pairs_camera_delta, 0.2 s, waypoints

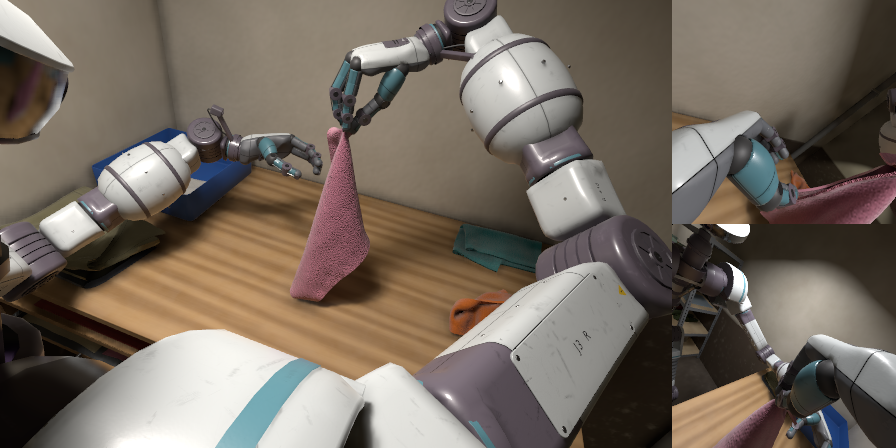R 25 -181 700, -42 76 49, -90 -28 -34, 0, tips 22 50 153, 29 62 154, 6 63 154. L -71 -130 918, 70 58 -41, -68 38 -63, 45, tips 22 -25 154, 30 -91 154, 6 -91 154. Base. Camera 683, 9 -81 -58

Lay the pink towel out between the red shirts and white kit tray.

R: position x=+0 y=+0 z=+0 grip=+1 thumb thumb_x=+4 thumb_y=+35 thumb_z=-17 index index_x=+0 index_y=-22 index_z=-11 middle middle_x=+0 middle_y=-11 middle_z=-6 | L: position x=+13 y=+10 z=-7 rotation rx=+0.1 ry=-0.1 rz=+0.0 grip=-1 thumb thumb_x=+0 thumb_y=+0 thumb_z=+0 index index_x=+0 index_y=+0 index_z=+0 middle middle_x=+0 middle_y=+0 middle_z=+0 | base forward=+0 left=+0 turn_left=+0.0
